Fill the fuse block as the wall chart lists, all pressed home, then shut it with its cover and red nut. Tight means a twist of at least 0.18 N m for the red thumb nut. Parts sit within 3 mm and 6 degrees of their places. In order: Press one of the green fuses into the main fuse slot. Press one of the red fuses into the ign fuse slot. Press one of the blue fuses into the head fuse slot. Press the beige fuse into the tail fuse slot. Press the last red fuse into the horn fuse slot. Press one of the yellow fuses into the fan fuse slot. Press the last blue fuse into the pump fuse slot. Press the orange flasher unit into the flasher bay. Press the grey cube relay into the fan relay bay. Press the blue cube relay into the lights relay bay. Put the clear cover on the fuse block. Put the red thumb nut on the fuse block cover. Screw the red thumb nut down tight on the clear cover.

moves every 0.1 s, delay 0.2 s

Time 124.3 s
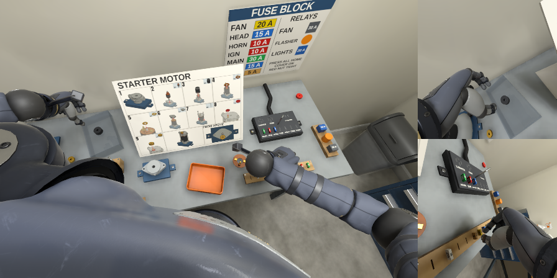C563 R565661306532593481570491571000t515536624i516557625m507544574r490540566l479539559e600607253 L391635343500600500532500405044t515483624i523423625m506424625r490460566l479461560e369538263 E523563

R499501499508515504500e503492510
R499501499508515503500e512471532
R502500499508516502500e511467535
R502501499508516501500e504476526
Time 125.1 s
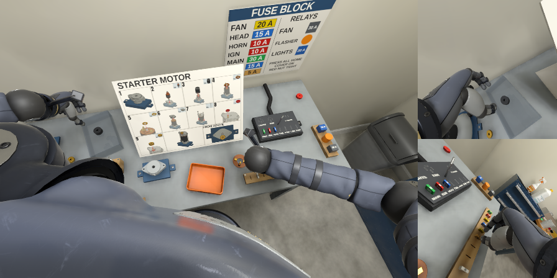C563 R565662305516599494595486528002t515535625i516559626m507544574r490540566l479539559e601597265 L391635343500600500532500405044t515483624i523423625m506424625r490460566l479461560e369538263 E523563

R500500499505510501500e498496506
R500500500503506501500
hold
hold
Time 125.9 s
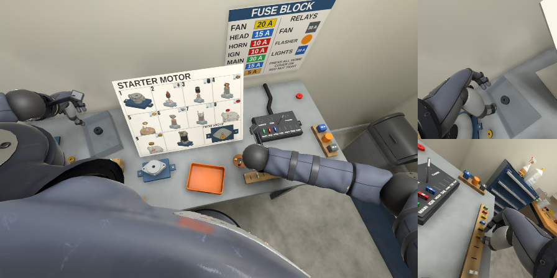C563 R565663305514599501599486508002t515535625i516559626m507544574r490540566l479539559e600594269 L391635343500600500532500405044t515483624i523423625m506424625r490460566l479461560e369538263 E523563

R500509500
R500504500
R500501499499500500500e499498503
hold
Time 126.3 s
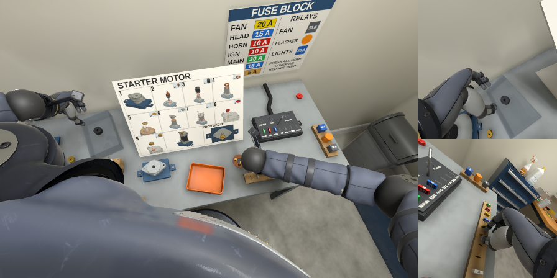C563 R565668305514599501599486508002t515535625i516559626m507544574r490540566l479539559e599596268 L391635343500600500532500405044t515483624i523423625m506424625r490460566l479461560e369538263 E523563

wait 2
R500500501
hold
R500500501
hold
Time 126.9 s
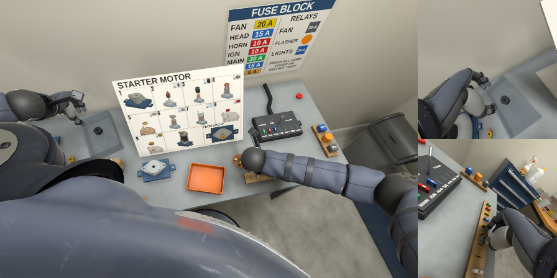C563 R564668305514599500599486508002t515535625i516559626m507544574r490540566l479539559e599596269 L391635343500600500532500405044t515483624i523423625m506424625r490460566l479461560e369538263 E523563

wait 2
Rt500506500i500495500
hold
Rt500506500i501494500
Rt500502499i500497499
Rt501511496i502489496m500499498r500500498l500500499
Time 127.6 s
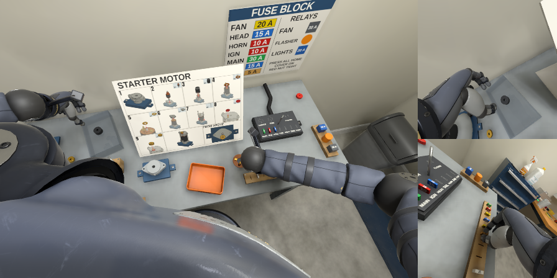C563 R564668305514599500599486508000t515538625i516556626m507544574r490540566l479539559e598596269 L391635343500600500532500405044t515483624i523423625m506424625r490460566l479461560e369538263 E523563

Rt503521491i504480491m500500497r500500497l501500497
Rt503527488i505475488m500500497
Ri505476488m500500497r500500497l501501497
Rm500500497r500500497
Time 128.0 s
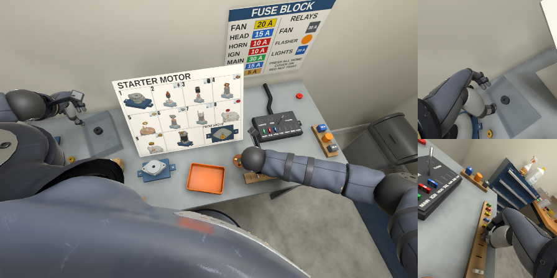C563 R564668305514599500599486508000t515540624i516554626m507544573r490540565l479539558e598596269 L391635343500600500532500405044t515483624i523423625m506424625r490460566l479461560e369538263 E523563

Ri505476488m500500497l500500498
R501498500m500500497r500500497l500500498
R500494500
R502488505m500500497r499500497l500501498
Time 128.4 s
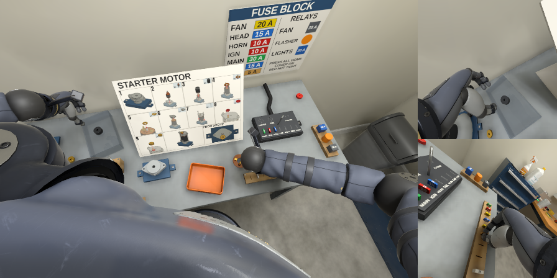C563 R564668305514599500599486508000t514540624i516554625m507544569r491540561l479540555e598596269 L391635343500600500532500405044t515483624i523423625m506424625r490460566l479461560e369538263 E523563

R506483514
R510483526t504525488m500500497r500501498l500501498
R514488538e499484514
R516491545e495484516
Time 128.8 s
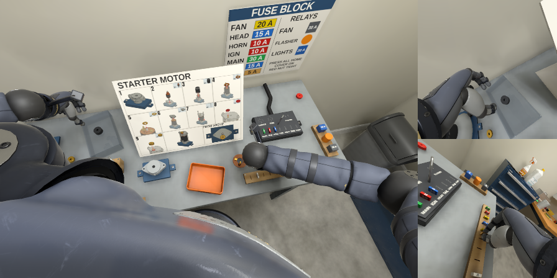C563 R566663308514599500599486508000t514540624i516554625m507544565r490540558l479540553e600593270 L391635343500600500532500405044t515483624i523423625m506424625r490460566l479461560e369538263 E523563

R516492547501500500500t504525489m500501499r499501499l500501499e493486516
R515493545e491488516
R512495543e487490516
R507497540r500502499
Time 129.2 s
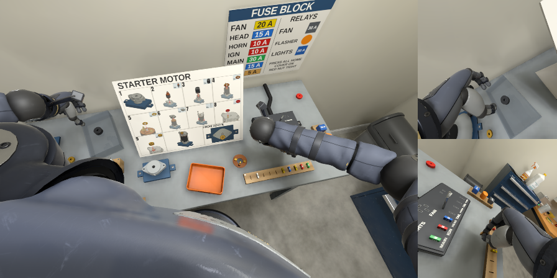C563 R572659326514599500599486508000t514540624i516554625m507544563r490541557l478541551e598587276 L391636343500600500532500405044t515483624i523423625m506424625r490460566l479461560e369538263 E523563

R500500536
R496505528
R496510517
R498510508
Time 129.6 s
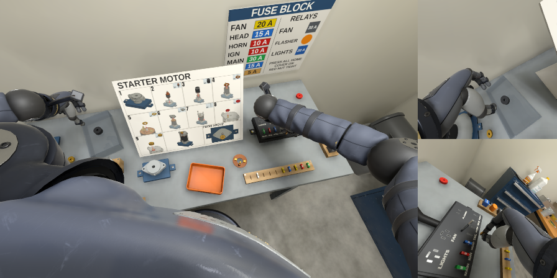C563 R575657344514599500599486508000t514540624i516554625m507545563r490543556l478542551e590584283 L391635343500600500532500405044t515483624i523423625m506424625r490460566l479461560e369538263 E523563

R500506502
R501502500
hold
hold
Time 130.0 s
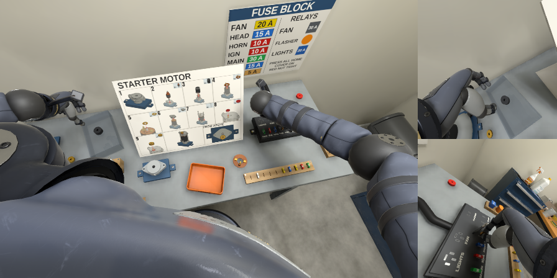C563 R574661349514599501599486508000t514540624i516554625m507545563r490543556l478542550e584586285 L391635343500600500532500405044t515483624i523423625m506424625r490460566l479461560e369538263 E523563

hold
R498501499500501500500
R497502499
R498501500500501500500
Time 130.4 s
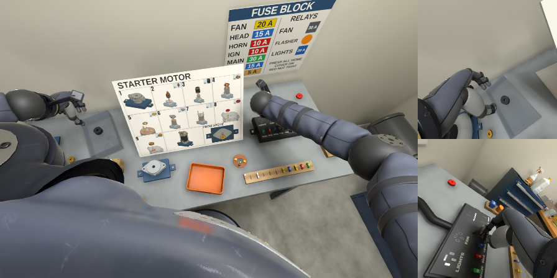C563 R574661349514599501599486508000t514540624i516554625m507545563r490543556l478542550e584586285 L391635343500600500532500405044t515483624i523423625m506424625r490460566l479461560e369538263 E523563

hold
R500501500
R501503499t506525489
R500504499
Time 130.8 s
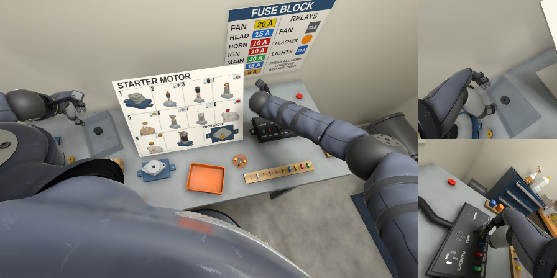C563 R573662349514599501599486507000t514540624i516554625m507545563r490543556l478542550e583586285 L391635343500600500532500405044t515483624i523423625m506424625r490460566l479461560e369538263 E523563

R500505499
R500505499
R500505499
hold
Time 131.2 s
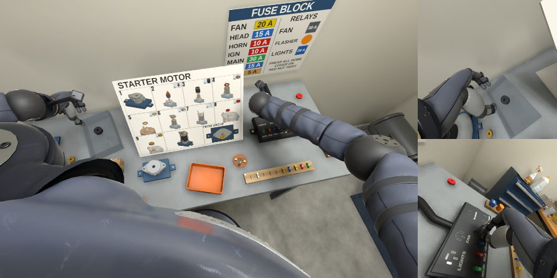C563 R573662349514599501599486507000t515540624i516554625m507545563r490543556l478542550e583587285 L391635343500600500532500405044t515483624i523423625m506424625r490460566l479461560e369538263 E523563

R500505500
hold
R500505499
hold
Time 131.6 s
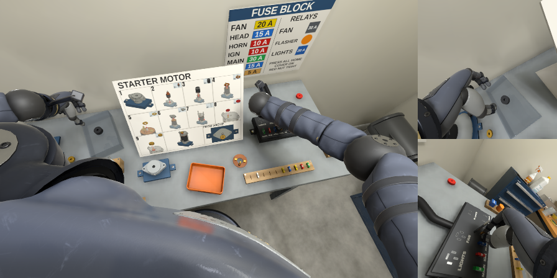C563 R573662349514599501599486506000t515540624i516554625m507545563r490543556l478542550e582587286 L391635343500600500532500405044t515483624i523423625m506424625r490460566l479461560e369538263 E523563

hold
Rt506533482i507468481
R499505499t506535481i507466480
R499506499i508466479
Rt507535481
